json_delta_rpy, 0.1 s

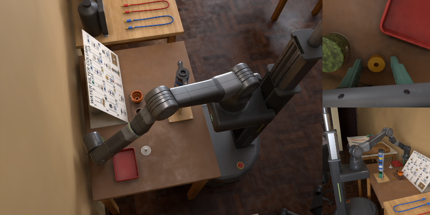R 739 136 17, 0 0 -100, -41 91 0, 52. Base. Camera 579 608 1499, -11 -42 -90, -98 19 3

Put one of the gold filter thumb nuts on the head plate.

{"arm": {"position": {"x": 0.2, "y": -0.3, "z": -0.2}, "grip": 0.16}}
